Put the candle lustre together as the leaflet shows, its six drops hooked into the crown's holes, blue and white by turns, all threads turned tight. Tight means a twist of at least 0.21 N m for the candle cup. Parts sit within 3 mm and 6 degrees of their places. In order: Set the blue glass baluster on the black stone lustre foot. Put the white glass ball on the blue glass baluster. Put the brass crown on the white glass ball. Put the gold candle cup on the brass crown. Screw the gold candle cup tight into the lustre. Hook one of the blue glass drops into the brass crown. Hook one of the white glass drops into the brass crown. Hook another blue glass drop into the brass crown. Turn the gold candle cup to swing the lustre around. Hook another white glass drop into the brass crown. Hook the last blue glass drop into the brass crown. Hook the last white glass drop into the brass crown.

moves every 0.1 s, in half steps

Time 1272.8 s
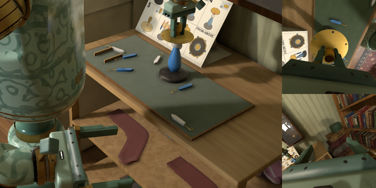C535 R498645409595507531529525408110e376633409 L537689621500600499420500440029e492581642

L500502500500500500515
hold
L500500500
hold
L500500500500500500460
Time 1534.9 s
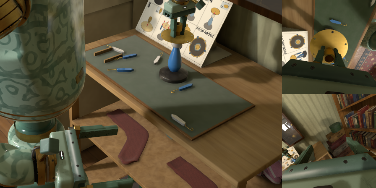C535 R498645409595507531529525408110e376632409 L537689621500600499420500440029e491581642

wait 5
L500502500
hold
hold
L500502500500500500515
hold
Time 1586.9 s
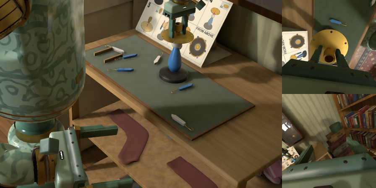C535 R498645409595507531529525408110e376632409 L537689621500600499420500440044e492582642

L500500500498500498460
L498502500500500500461
hold
hold
hold
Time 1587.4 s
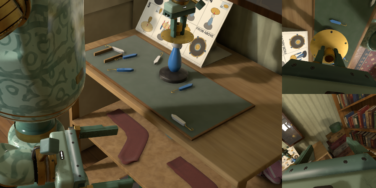C535 R498645409595507531529525408110e376632409 L537689621500600499420500440029e491582642

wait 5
L498502500500500500515
hold
hold
L500500502
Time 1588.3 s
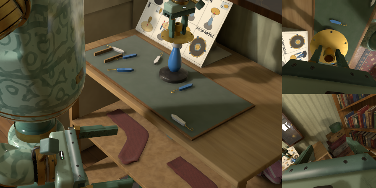C535 R498645409595507531529525408110e376632409 L537689621501600499420500440044e491582642

L500500502500500500460
L500500500500500500460
L500500500500500500471
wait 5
L500502500
hold
hold
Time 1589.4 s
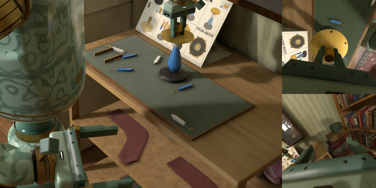C535 R498645409595507531529525408110e376632409 L537689621501600499420500440029e491582642

L500502500500500500515
hold
hold
hold
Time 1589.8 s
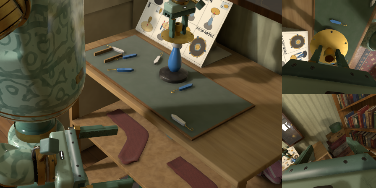C535 R498645409595507531529525408110e376632409 L537689621500600499420500440044e491582642

L498500500500500500460
L498500500500500500460
L500500500500500500460
L500500500500500500490
L500500500500500500490
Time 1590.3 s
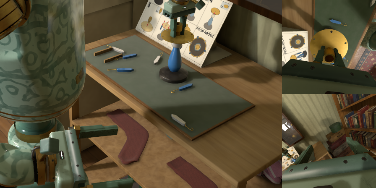C535 R498645409595507531529525408110e376632409 L537689621500600499420500440029e491582642

L500500500500500500490
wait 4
L500502500
hold
hold
L500502500500500500515
hold
hold
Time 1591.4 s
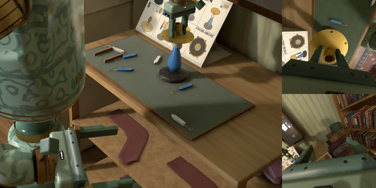C535 R498645409595507531529525408110e376632409 L537689621500600499420500440044e491582642

hold
L500500500500500500460
L500500500500500500460
L500500500500500500460
L500500500500500500490
L500500500500500500490
L500500500500500500490
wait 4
L500502500
hold
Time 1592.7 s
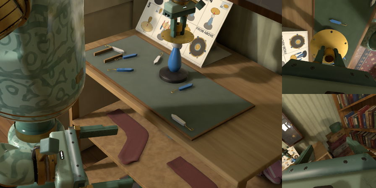C535 R498645409595507531529525408110e376632409 L537689621500600499420500440029e492582642

hold
L500502500500500500515
hold
hold
hold
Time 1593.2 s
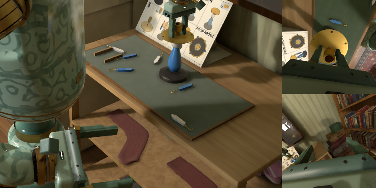C535 R498645409595507531529525408110e376632409 L537689621500600499420500440044e492582642

L498500500498500500460
L498500500498500500460
L500500500500500500460
L500502500500500500490
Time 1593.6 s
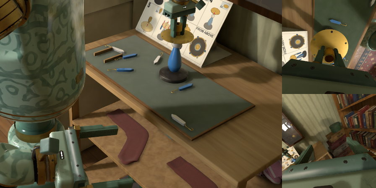C535 R498645409595507531529525408110e376632409 L537689621500600499420499440029e491582642

L500502500500500500490
L500502500500500500490
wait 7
L500502500500500500515
hold
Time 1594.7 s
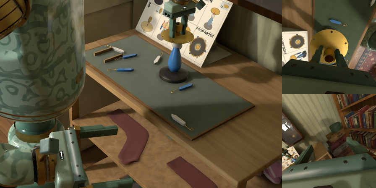C535 R498645409595507531529525408110e376632409 L537689621500600499420499440044e491582642

hold
hold
L500500502500500500460
L500500502500500500460
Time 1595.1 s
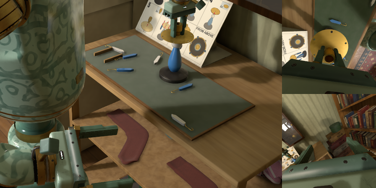C535 R498645409595507531529525408110e376632409 L537689621500600499420499440029e491582642

L500500500500500498471
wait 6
L500502500
hold
hold
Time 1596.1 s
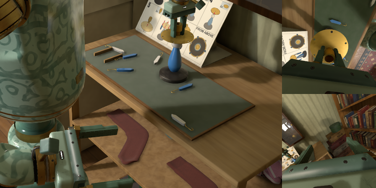C535 R498645409595507531529525408110e376632409 L537689621500600499420500440029e491582642

L498502500500500500515
hold
hold
L500500502
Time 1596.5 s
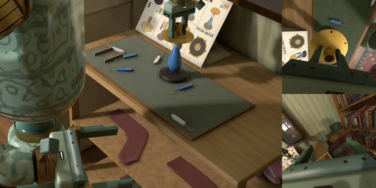C535 R498645409595507531529525408110e376632409 L537689621500600499420500440044e491582642

hold
L500500500500500500460
L500500500500500500460
L500500500500500500467
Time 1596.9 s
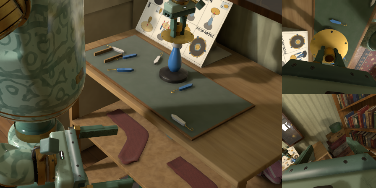C535 R498645409595507531529525408110e376632409 L537689621500600499420500440029e491582642

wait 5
L500502500
hold
hold
L500502500500500500515
hold
hold
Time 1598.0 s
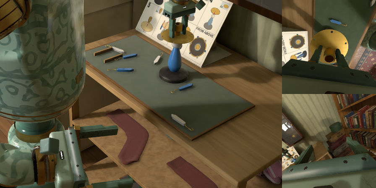C535 R498645409595507531529525408110e376632409 L537689621500600499420500440044e491582642

hold
L498500500500500500460
L498500500500500500460
L500500500500500500460
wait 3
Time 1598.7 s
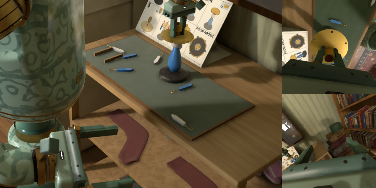C535 R498645409595507531529525408110e376632409 L537689621500600499420499440029e491581642

L500502500500500500490
L500502500500500500490
L500502500500500500490
hold
hold
hold
hold
hold
L500502500500500500515
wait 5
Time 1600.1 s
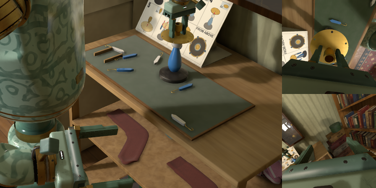C535 R498645409595507531529525408110e376632409 L537689621500600499420500440044e492581642

L498500500500500500460
L498500500500500500460
L500500500500500500468
hold
hold
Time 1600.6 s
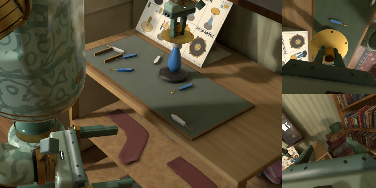C535 R498645409595507531529525408110e376632409 L537689621500600499420500440029e492581642

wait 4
L500502500
hold
hold
L500502500500500500515
hold
hold
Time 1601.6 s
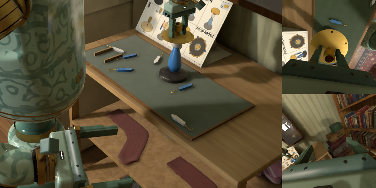C535 R498645409595507531529525408110e376632409 L537689621500600499420500440044e492581642

hold
L498500500498500500460
L498500500498500500460
L500500500500500498460
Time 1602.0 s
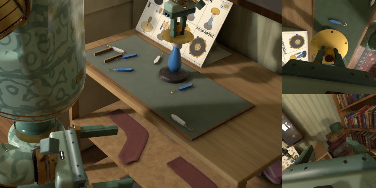C535 R498645409595507531529525408110e376632409 L537689621500600499420499440029e491582642

L500500500500500498490
L500500500500500500490
L500500500500500500490
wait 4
L500502500
hold
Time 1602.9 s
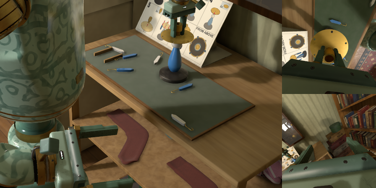C535 R498645409595507531529525408110e376632409 L537689621500600499420500440029e491582642

hold
L500502500500500500515
hold
hold
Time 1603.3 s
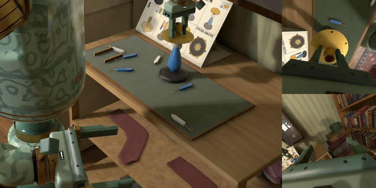C535 R498645409595507531529525408110e376632409 L537689621500600499420500440044e491582642

hold
L498500500500500500460
L498500500500500500460
L500500500500500500471
hold
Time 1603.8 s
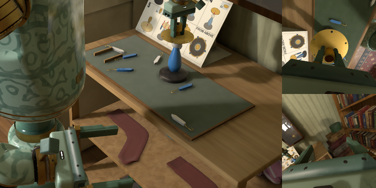C535 R498645409595507531529525408110e376632409 L537689621500600499420500440029e491581642

hold
hold
L500502500
hold
hold
L500502500500500500515
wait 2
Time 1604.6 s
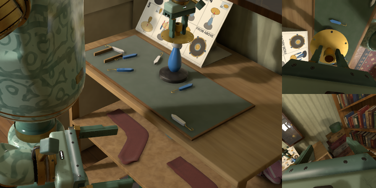C535 R498645409595507531529525408110e376632409 L537689621500600499420500440044e491582642

hold
L498500500500500500460
L498500500500500500460
L500500500500500500460
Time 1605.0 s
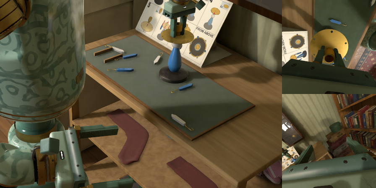C535 R498645409595507531529525408110e376633409 L537689621500600499420500440029e491581642

L500500500500500500490
L500500500500500500490
L500500500500500500490
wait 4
L500502500
hold
hold
L500502500500500500515
hold
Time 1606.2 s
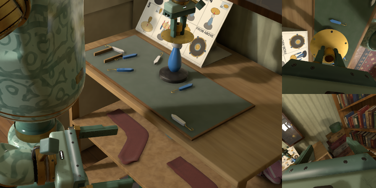C535 R498645409595507531529525408110e376632409 L537689621500600499420500440031e492581642

hold
hold
L500500500500500500460
L500500500500500500460
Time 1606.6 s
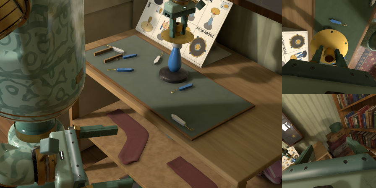C535 R498645409595507531529525408110e376632409 L537689621500600499420500440029e492581642

L500500500500500500461
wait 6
L498502500
hold
hold
L500502500500500500515
hold
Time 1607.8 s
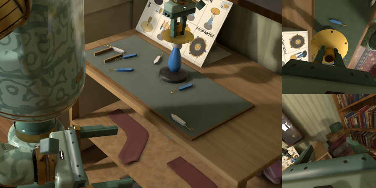C535 R498645409595507531529525408110e376632409 L537689621500600499420500440042e492581642

hold
hold
L498500502500500500460
L498500502498500500460
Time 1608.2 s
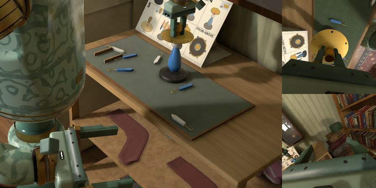C535 R498645409595507531529525408110e376633409 L537689621500600499420499440029e492581642

L500502500500500498471
hold
hold
hold
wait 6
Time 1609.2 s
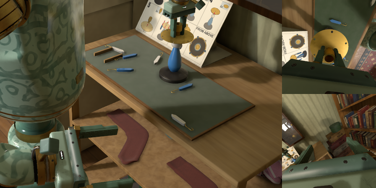C535 R498645409595507531529525408110e376632409 L537689621500600499420500440029e491581642

L500502500500498500515
hold
hold
hold
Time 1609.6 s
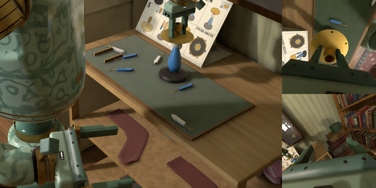C535 R498645409595507531529525408110e376632409 L537689621500600499420500440044e492581642

L500500500500500500460
L500500500500500500460
L500500500500500500471
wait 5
L500502500
hold
hold
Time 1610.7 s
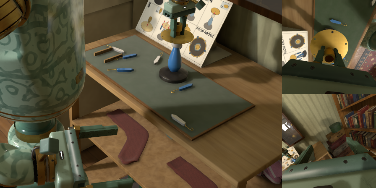C535 R498645409595507531529525408110e376632409 L537689621500600499420500440029e492581642

L500502500500500500515
hold
hold
hold
L500500500498500500460
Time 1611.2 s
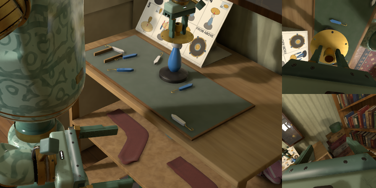C535 R498645409595507531529525408110e376632409 L537689621500600499420500440044e492581642

L500500500498500500460
L498500502500500500471
hold
hold
hold
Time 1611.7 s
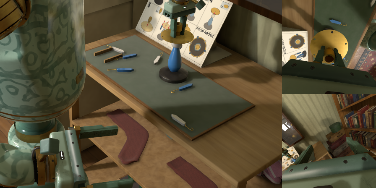C535 R498645409595507531529525408110e376632409 L537689621500600499420499440029e491581642

hold
hold
L500502502
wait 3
L498502502500500500515
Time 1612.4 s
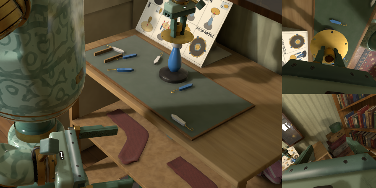C535 R498645409595507531529525408110e376632409 L537689621500600499420499440029e492581642

hold
L500500500
hold
L500500500500500500460
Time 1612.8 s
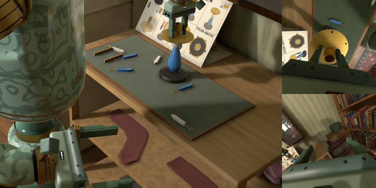C535 R498645409595507531529525408110e376633409 L537689621500600499420499440044e492581642

L500500500500500500460
L500500500500500500460
L500500500500500500490
L500500500500500500490
L500500500500500500490
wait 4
L500502500
hold
hold
L500502500500500500515
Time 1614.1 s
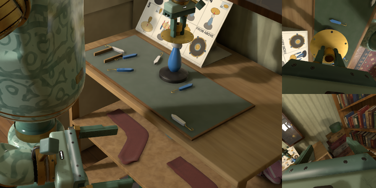C535 R498645409595507531529525408110e376632409 L537689621500600499420500440029e492581642

hold
hold
hold
L500500500500500500460
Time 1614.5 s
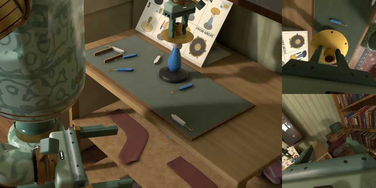C535 R498645409595507531529525408110e376632409 L537689621500600499420500440044e492581642

L500500500500500500460
L500500500500500500460
L500500502500500500490
L500500502500500500490
L500500500500500500490
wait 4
L500502502
hold
hold
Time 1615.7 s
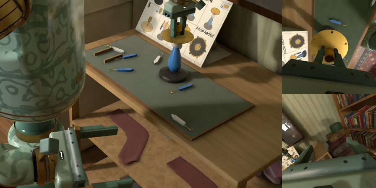C535 R498645409595507531529525408110e376632409 L537689621500600499420500440029e492581642

hold
L500502500500500500515
hold
L498500500
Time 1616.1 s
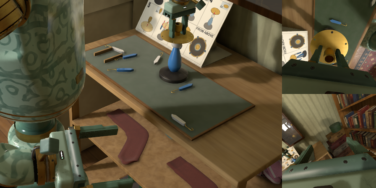C535 R498645409595507531529525408110e376632409 L537689621500600499420500440044e492581642

hold
L500500500500500500460
L500500500500500500460
L500500500500500500461
